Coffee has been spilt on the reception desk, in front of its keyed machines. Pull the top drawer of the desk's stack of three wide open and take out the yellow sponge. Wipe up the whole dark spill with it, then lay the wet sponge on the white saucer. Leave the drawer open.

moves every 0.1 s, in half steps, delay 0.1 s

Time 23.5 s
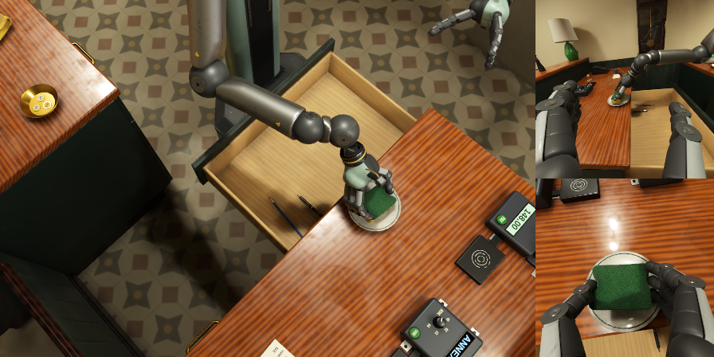C571 R559799340542577451424500435073t500450645i523537646m500541647r477542647e455759408 L608749422436508423426521564126t500576645i523426647m500426647r477426647e613741543

hold
hold
hold
hold
hold
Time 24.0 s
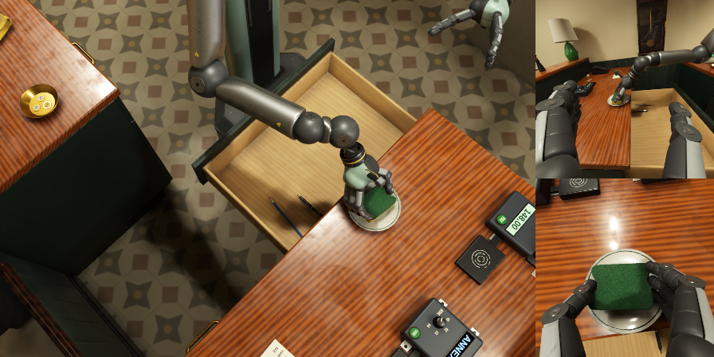C571 R559801341542577451424500435073t500450645i523537646m500541647r477542647e454758408 L608749422436508423426521564126t500576645i523426647m500426647r477426647e613741543

L498498502
R498500502
hold
hold
hold
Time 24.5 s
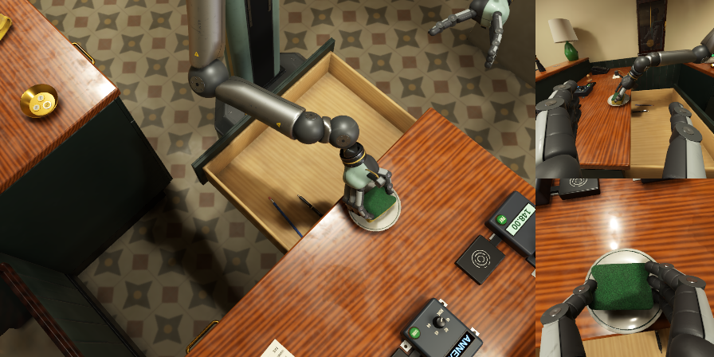C571 R559801341542576451424500435073t500450645i523537646m500541647r477542647e454759408 L608749422436508423426521564126t500576645i523426647m500426647r477426647e613741543

R500498502t500502500i500503500m500499500r500499500
R502496504t500495501i500512502m500509501r500508501
R503496506t500487501i500522501m500519500r500518501
R503494506t500485500i500523499m500520499r500520499
R503490506t500486499i500517498m500516498r500516498
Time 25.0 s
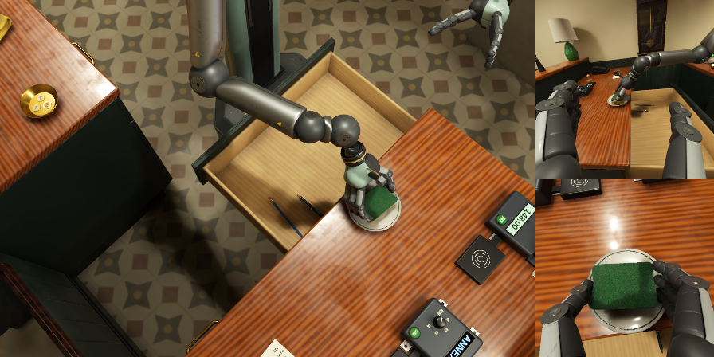C571 R560801341542576451424500435093t500442646i523551648m500553648r477552648e455759408 L608749422436508423426521564126t500576645i523426647m500426647r477426647e613741543

R501488504t500493499i500509499m500508499r500513498
R497478504m500503500r500505499
R491468509t500500499r500500501
R482456518t500501500m500499500r500498500
R477446527498500498500r500498500e492510517
